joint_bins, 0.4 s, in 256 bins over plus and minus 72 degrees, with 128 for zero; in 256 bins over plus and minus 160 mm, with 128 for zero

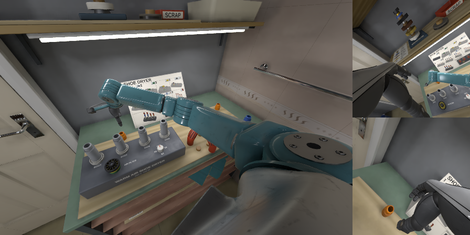R joints 76 18 -61 69 35 -81 54, 656 -143 167, -2 1 -100, 98 -20 -2, 65, tips 15 6 124, 21 86 125, 4 87 125. L joints 151 -15 -78 36 -85 109 -126, 402 -79 616, 0 0 -100, -100 0 0, 96, tips 15 12 123, 21 -106 124, 4 -106 125. Torso joints 347. Base. Camera 118 -56 562, 57 -51 -64, -67 -74 0

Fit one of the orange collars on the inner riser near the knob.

122 118 125 107 122 146 126 174 128 128 128 128 128 128 128 128 128 128 128 128 128 128 128 128 255 128 128 128 128 128 128 128 128 128 128 128 128 128
